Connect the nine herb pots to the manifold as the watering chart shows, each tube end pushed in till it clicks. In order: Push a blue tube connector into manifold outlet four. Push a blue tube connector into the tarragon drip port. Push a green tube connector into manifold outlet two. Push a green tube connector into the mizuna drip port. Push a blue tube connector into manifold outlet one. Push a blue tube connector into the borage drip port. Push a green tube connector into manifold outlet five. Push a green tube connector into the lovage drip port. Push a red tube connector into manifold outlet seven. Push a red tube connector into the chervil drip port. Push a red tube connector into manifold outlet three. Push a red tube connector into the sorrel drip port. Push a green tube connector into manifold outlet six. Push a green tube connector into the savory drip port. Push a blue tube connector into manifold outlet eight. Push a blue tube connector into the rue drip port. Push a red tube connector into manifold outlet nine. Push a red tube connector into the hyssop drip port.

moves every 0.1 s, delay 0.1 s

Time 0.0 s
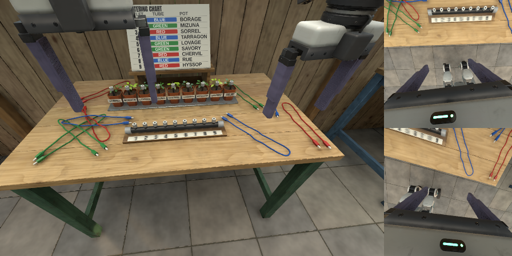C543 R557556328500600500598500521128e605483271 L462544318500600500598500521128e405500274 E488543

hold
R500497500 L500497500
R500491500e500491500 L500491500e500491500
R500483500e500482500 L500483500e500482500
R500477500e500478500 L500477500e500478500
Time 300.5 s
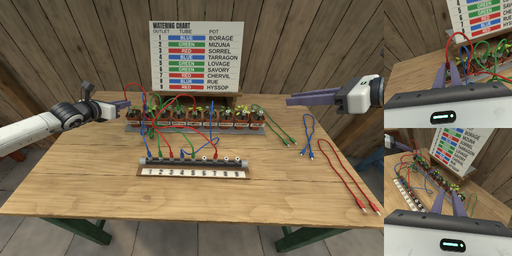C545 R575573358446556563576500565024e635528245 L427605396526546585596500471013e383556271 E492545

hold
hold
hold
L500501500
L500502500
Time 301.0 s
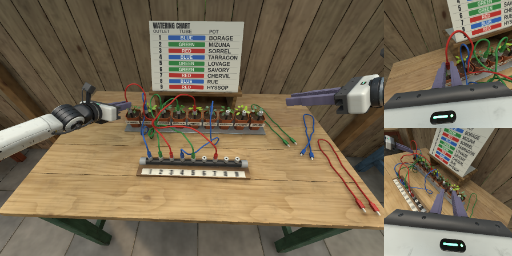C545 R575573358446556563576500565024e635528245 L427606396526546585596500471013e383556271 E492545

L500504500
L500504500
L500505500
L500505500
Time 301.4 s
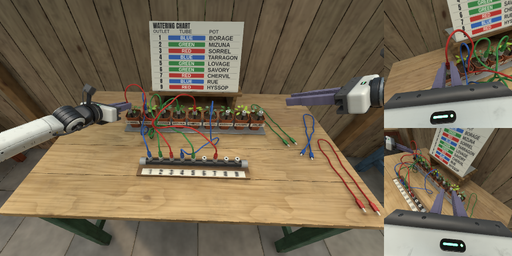C545 R575573358446556563576500565024e635528245 L427607396526545585596500471013e384557271 E492545

hold
L500505500
hold
L500504500
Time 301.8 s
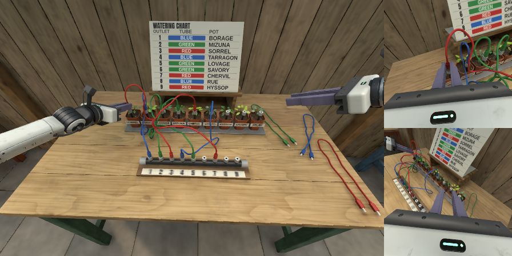C545 R575573358446556563576500565024e635528245 L427608396526545585596500471013e384558271 E492545

L500505500
hold
L500505500
L500506500
hold
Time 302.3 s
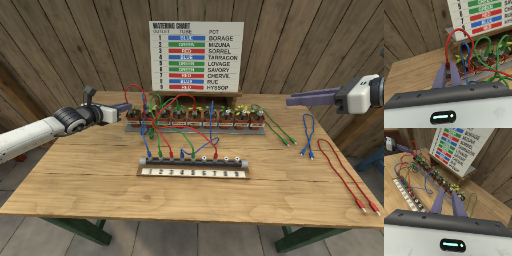C545 R575573358446556563576500565024e635528245 L427608396526545585596500471013e384558271 E492545

L501506500
L500506500
L499507499
hold
hold
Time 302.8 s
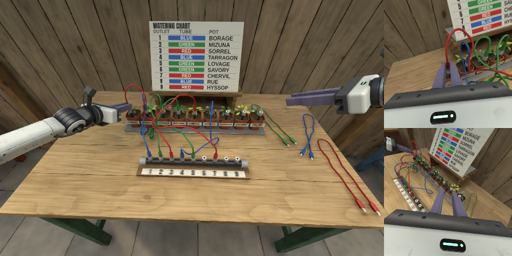C545 R575573358446556563576500565024e635528245 L427608396526544586596500471013e384558271 E492545

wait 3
L499508499499499500500
hold
L499509500499500500500
L499511500499500500500
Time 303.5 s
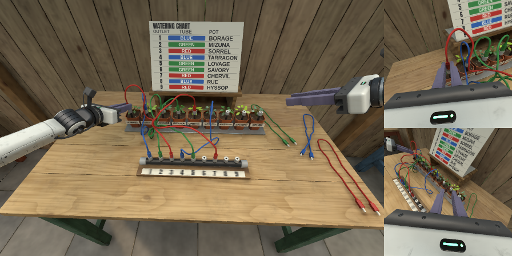C545 R575573358446556563576500565024e635528245 L427608396526543586596500471013e384560270 E492545

L499511500500500501500
L499512500
L499511500499500500500
L500511500
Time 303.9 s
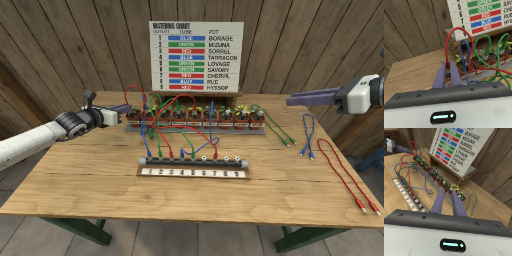C545 R575573358446556563576500565024e635528245 L427609396527542587596500471013e384561270 E492545

L500512500499500500500
L500513499
L499514499499499500500
L499515499
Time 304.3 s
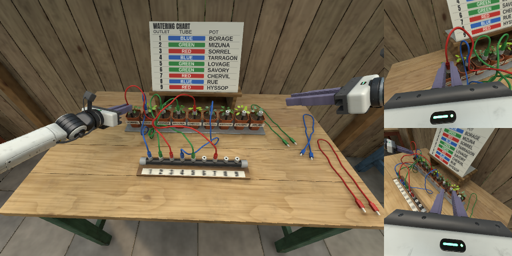C545 R575573358446556563576500565024e635528245 L427609397527540588596500471013e384564269 E492545

L499515499498500501500
L499516499498500501500
L499516499499499501500
hold
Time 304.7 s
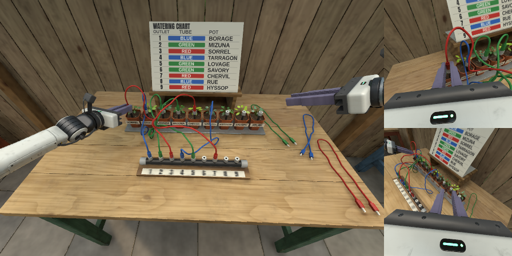C545 R575573358446556563576500565024e635528245 L427609397527537589596500471013e385567268 E492545

L499516499498500500500
L499516499498500500500
L500502501499500501500
hold
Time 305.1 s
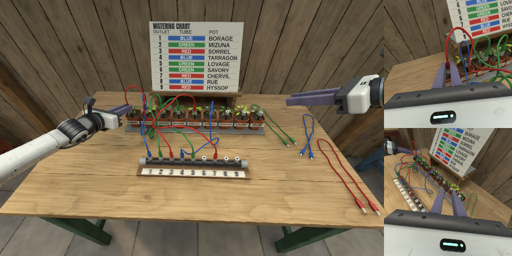C545 R575573358446556563576500565024e635528245 L427609397527534590596500471013e385568267 E492545

hold
L499502501
hold
L499502501500500500514
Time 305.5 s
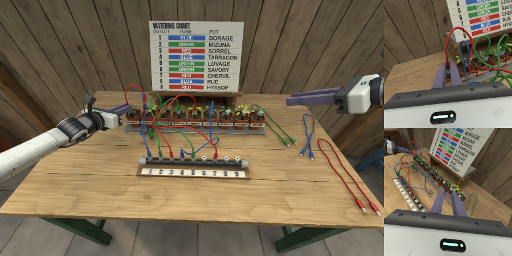C545 R575573358446556563576500565024e635528245 L427609396527536589596500471013e385567267 E492545

L499502501500500500511
hold
hold
hold
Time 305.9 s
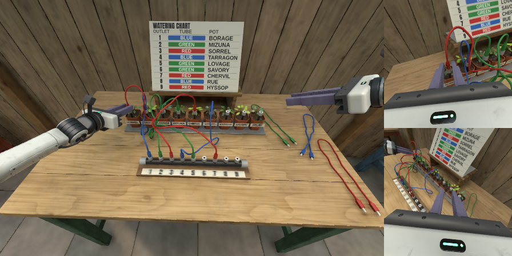C545 R575573358446556563576500565024e635528245 L427610396527536589596500471024e385567267 E492545

hold
L499498498
L498496492
L496494486
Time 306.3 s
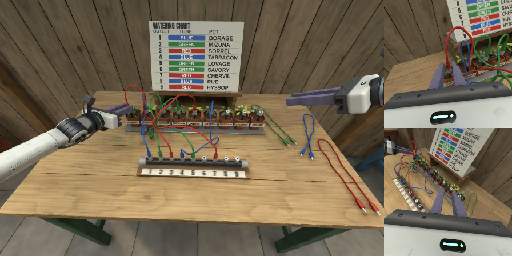C545 R575573358446556563576500565024e635528245 L426609395527536589596500471024e384567265 E492545

L495491482
L494485481
L495477483
L496467487
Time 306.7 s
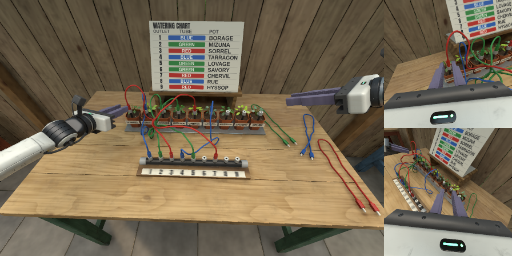C545 R575573358446556563576500565024e635528245 L424602387527536589596500471024e378566258 E492545

L497457491
L499457495
L500463498
L500469500
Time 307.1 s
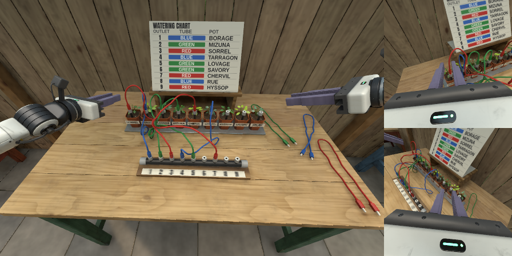C545 R575573358446556563576500565024e635528245 L423584384527536589596500471024e373556256 E492545

L500469500
L500470500
L500476500
L500485500
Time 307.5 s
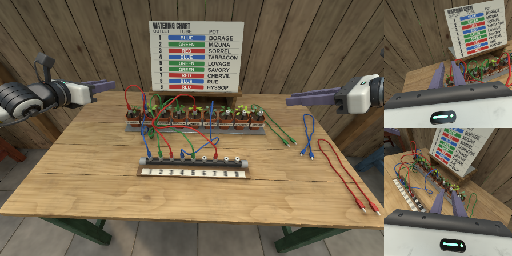C545 R575573358446556563576500565024e635528245 L423571384527536589596500471024e372550257 E492545

L500494500
hold
hold
B501500503
B506500515
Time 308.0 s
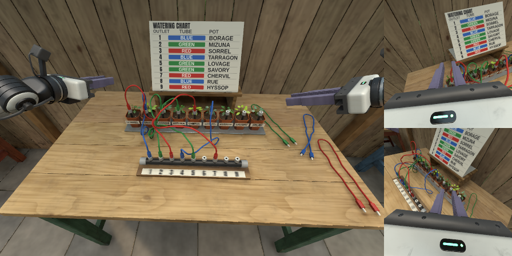C545 R575573358446556563576500565024e635528245 L423570384527536589596500471024e371549257 E492545

B513500531
R498501502 L498502501 B520501547
L498502501 B524501558
R498500501 L498501500500499500500 B526502564
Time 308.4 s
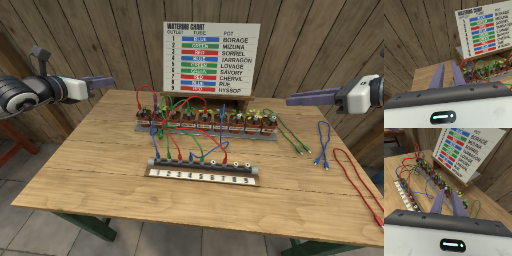C545 R575573358446556563576500565024e634528250 L423570384527536589596500471024e370549255 E492545

B527502565
B525501560
B520501550
R501500499 B515501536
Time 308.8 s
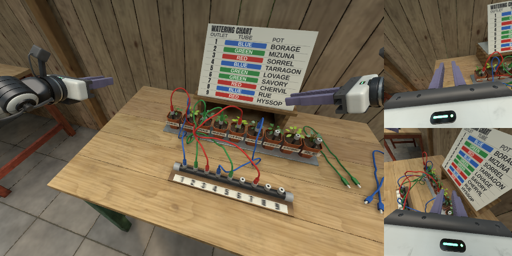C545 R574574358446556563576500565024e634528248 L423571384526536590596500472024e371550255 E492545

L501498499 B508500520
L502499500
R503500498 L503499500500501500500
hold
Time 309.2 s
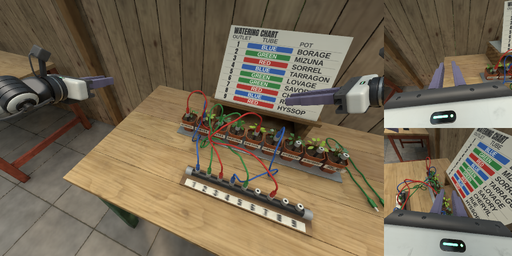C545 R575574358446556563576500565024e635528244 L423570384526536589596500472024e372550257 E492545

hold
R499500501
hold
hold
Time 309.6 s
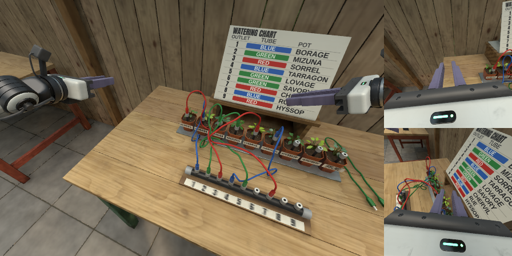C545 R575573358446556563576500565024e635528245 L423570384527536589596500471024e372549257 E492545

hold
E498500
E482504
E457509
E436514
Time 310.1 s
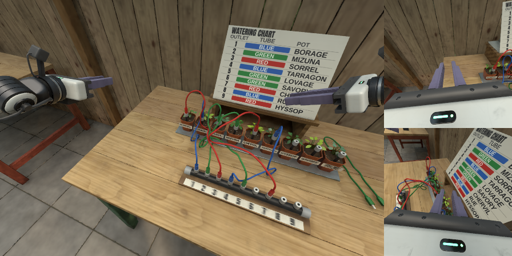C546 R570573361444556561574500568024e634528250 L417570381523536590597500475024e371549252 E490546

E434514
E454510
hold
hold
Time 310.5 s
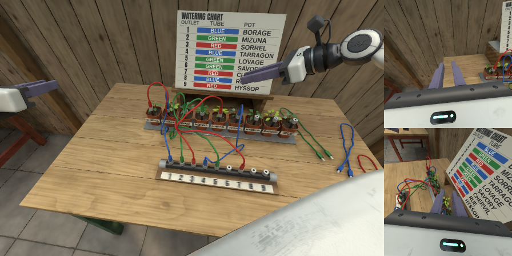C549 R535572376430556545554500584024e626527285 L382569357500536593600500500024e370548220 E475549

hold
hold
hold
hold
R506504499497501498500 L500488500
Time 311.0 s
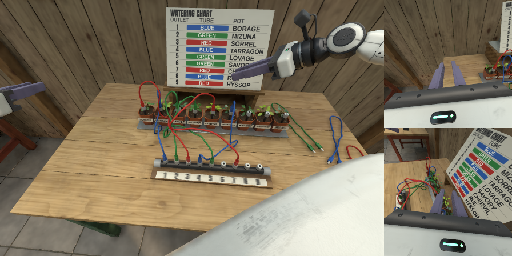C549 R534572376430556544553500585024e625527286 L381569356499536593600500501024e370548219 E475549

R514509497492502496500 L500475500
R529516495485504493500 L500468500
R542523493480506490500 L500469500
R550529491478508488500 L500474500
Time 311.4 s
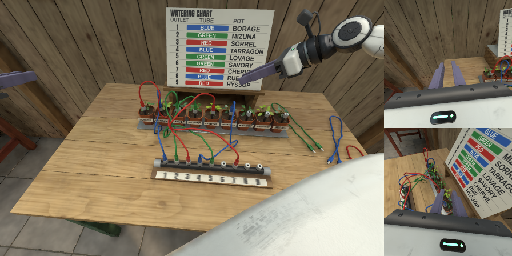C549 R549581374441573533560513579024e625526286 L381555356499536593600500501024e370543220 E475549

R554531491478509487500 L500481500
R556532491478509487500 L500489500
R556533490479509486500
R556534490481509485500
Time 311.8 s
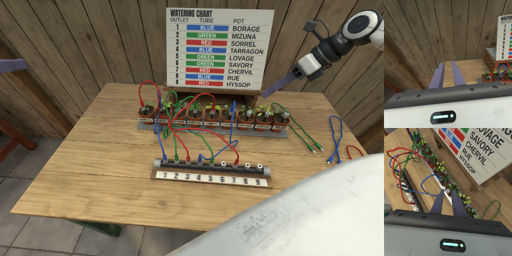C549 R570593370457589516572523566024e624529289 L381552356499536593600500501024e370541220 E475549

R556533490482510485500
R556533489482510485500
R555534489483510484538
R554535488484511483500
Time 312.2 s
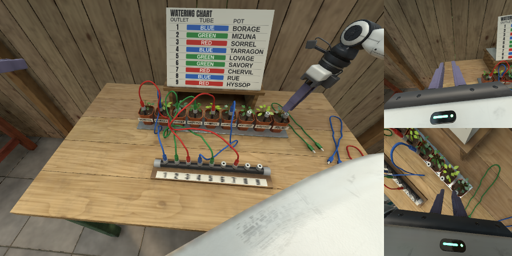C549 R594607366479598496585521548024e621538295 L381552356499536593600500501024e370541220 E475549

R552536488484511482500
R548536487485510481500
R541535487487509482500
R530529488491507486500
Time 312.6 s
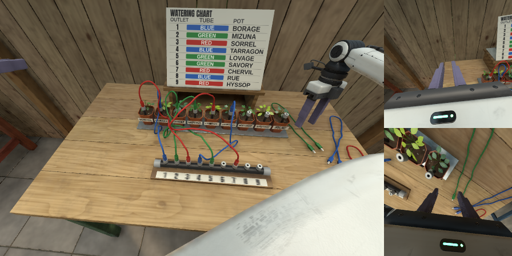C549 R615622360501597475595506530062e615549302 L381552356499536593600500501024e370541220 E475549

R519523490495504491500 L500500500
R510514494
R504508497499500498500
hold
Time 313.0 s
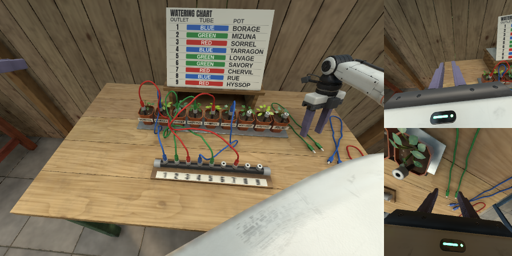C549 R621629357508595470597500526062e613552303 L381552356499536593600500501024e370542220 E475549

hold
hold
hold
R502504493500500500465
R504509485
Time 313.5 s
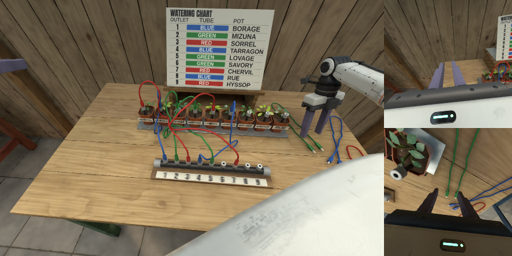C549 R621630356509595470596499526062e614552302 L381552356499536593600500501024e370541220 E475549

R505513482500501501500
R504516484
R503516488500501500500
R502515493
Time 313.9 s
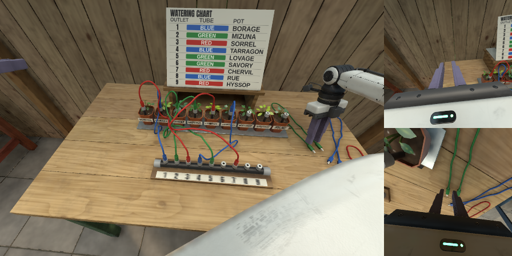C549 R622636349508595470597500525027e618550298 L381552356499536593600500501024e370542220 E475549

R501513497
R500511498
hold
hold
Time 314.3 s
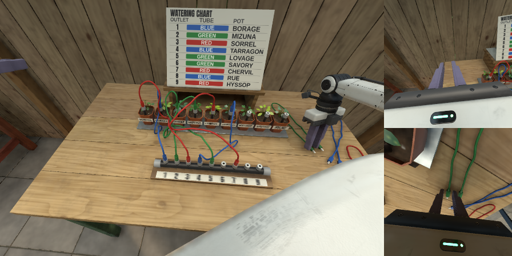C549 R623641348508595470597500525027e617551298 L381552356499536593600500501024e370541220 E475549

R500500501500500500473
hold
hold
hold
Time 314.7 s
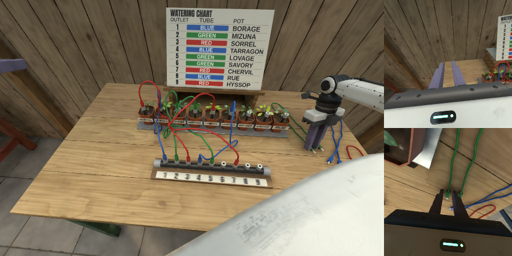C549 R623641348508595470597500525027e617551298 L381552356499536593600500501024e370541220 E475549

hold
hold
hold
hold
R500499500
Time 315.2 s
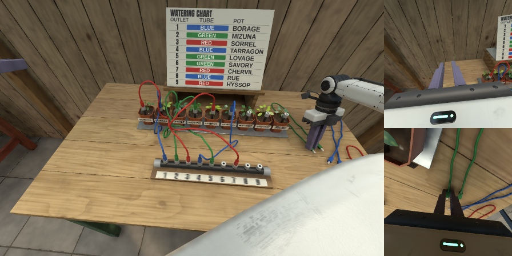C549 R623641348508595470597500525013e617551298 L381552356499536593600500501024e370541220 E475549

R500492500
R499483499501500500500
R494470497504500501500
R487461493507500502500
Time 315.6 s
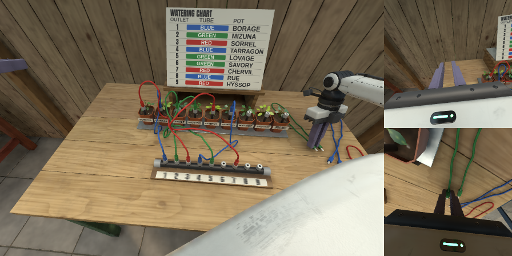C549 R622634348508596473597499525013e620544295 L381552356499536593600500501024e370541220 E475549

R475464487511500503500e514432476
R466474481514501503500e508430472
R468483480512501504500
R476490485509501504500
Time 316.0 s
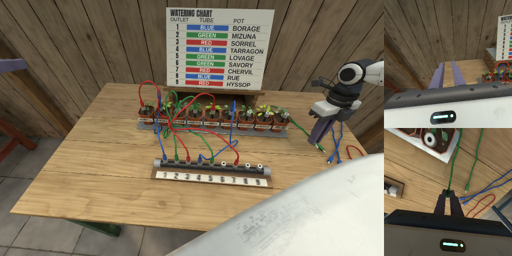C549 R610621341505599491597497525013e624517284 L381552356499536593600500501024e370541220 E475549

R486496492505501503500
R493498496
R497499498501500501500
hold
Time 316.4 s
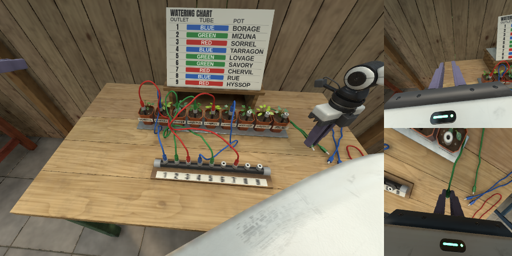C549 R606620338502600496597499524013e624512281 L381552356499536593600500501024e370541220 E475549

R500500500
hold
hold
hold
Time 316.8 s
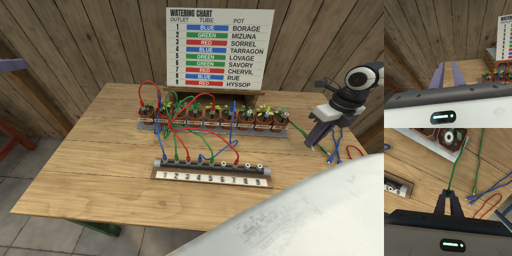C549 R606620338502600496597499524013e624512281 L381552356499536593600500501024e370541220 E475549

hold
R501500500 B499500501
R501500501 L499500499 B497500503
R501500502500501500500 L497500497500499500500 B495500506
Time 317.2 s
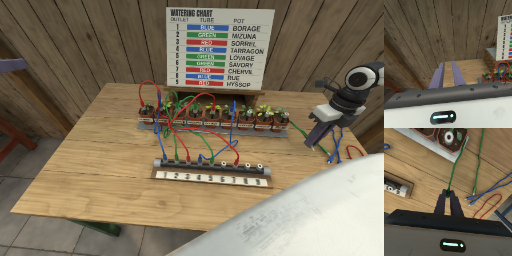C549 R606620338502600496597499524013e624512281 L381552356499536593600500501024e370541220 E475549

R500500503 L495500495 B494500509
R501500503500501500500 L494500495500499500500 B492500511
R502500503500501499500 L494500495500499500500 B491500513
R504500502500502500500 L495500495500499500500 B489500515
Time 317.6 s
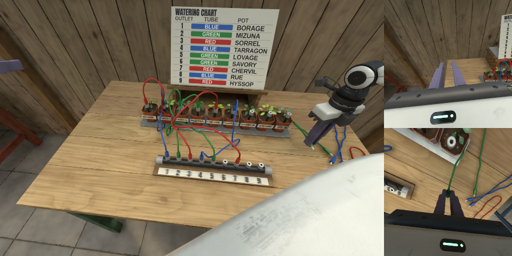C549 R606620340503600496598498522013e624513282 L379552354497536593600500503024e369541218 E475549

R505500502500503500500 L496500496500499500500 B488500517
R506500502501503500500 L497500496 B487500519
R507500502501503500500 L496500496500499500500 B486499520
R509499501500503500500 L497500497 B485499521
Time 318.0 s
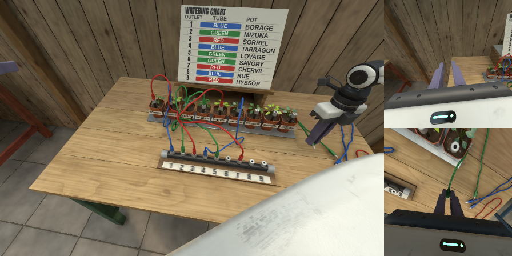C549 R610620341502600496599498517013e624513281 L377552352496536593600500504024e369541218 E475549

R510500500500504500500 L498500498 B484500521
R509500499500504500500 L498500498 B484500522
R510499499500504500500 L498500498 B484500522
R511500498500504500500 L499500499 B484500522
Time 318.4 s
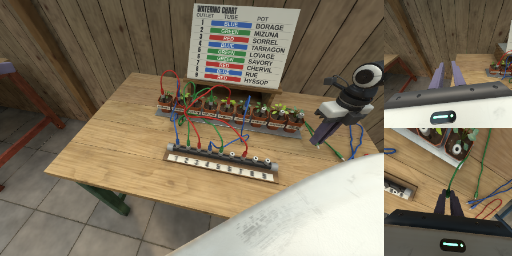C549 R613620341502600496599498512013e624512281 L376552351496536593600500504024e369541215 E475549

R511500498500504500500 B484500522
R511499498500504499500 L500500500 B485499522
R511500497500504500500 L501500501 B486499520
R512501496500504500500 L502500502 B487500519
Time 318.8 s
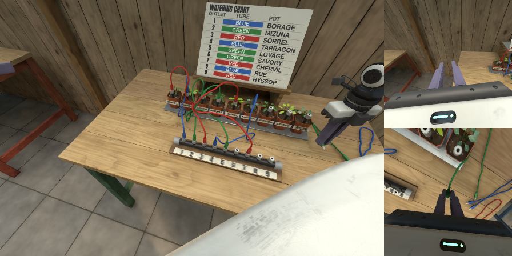C549 R618620339502600495600498505013e624511280 L376552351496536593600500504024e369541215 E475549

R511500495500504500500 L503500503 B487500518
R510499494500504500500 L502500503 B488500516
R510500495500504500500 L503500503500501500500 B490500514
R510501495500503500500 L504500504 B492500512
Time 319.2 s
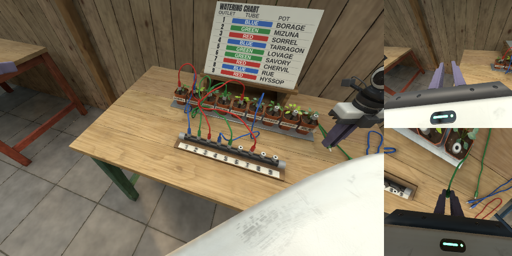C549 R623620337501600495600498498013e624510278 L378551353497536593600500504024e369541218 E475549

R508500495500502500500 L504501505 B493500510
R507500495500502500500 L505500504500501500500 B495500507
R507500495500502500500 L505500504 B496500504
R506500495500502500500 L505500506500501500500 B498500502
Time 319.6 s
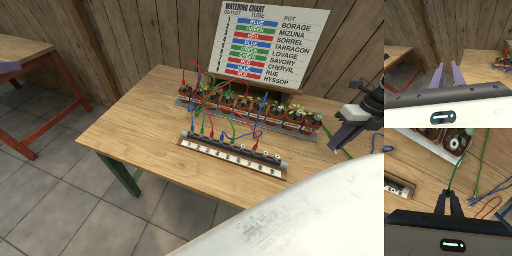C549 R626620335501600495600498496013e624508277 L379552354498536593600500502024e369542218 E475549

R504500496 L505501505500501500500
R502500497 L504500504500501500500 B501500498
L504500504 B500500496
R499500501 L505500504500501500500 B500500495
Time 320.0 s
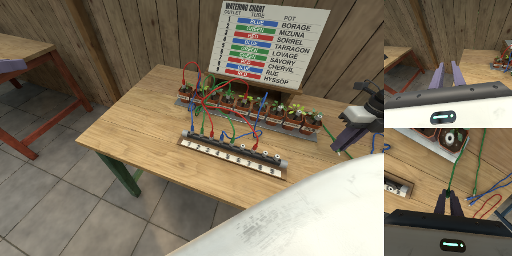C549 R628620333501600495600498495013e624508276 L382552356499536593600500501024e370542220 E475549

R497500503 L505500503 B500500494
R496500504500499500500 L503500503500501500500 B500500492
R495500505 L503500503 B500500490
R494500506500498500500 L504499503 B500500489
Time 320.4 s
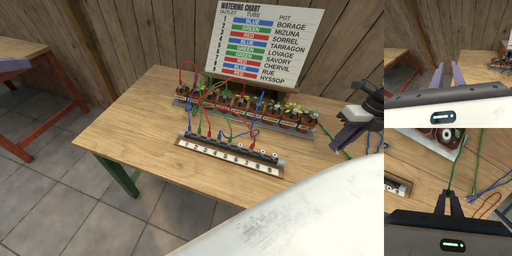C549 R626620335501600495600498496013e624509278 L383552358500536593600500500024e370542221 E475549

R492500508500498500500 L504500503500501500500 B500500487
R491500510500498500500 L503500503 B500500486
R490500511500498500500 L503500503 B500500485
R488500511500497500500 L502500502 B500500484
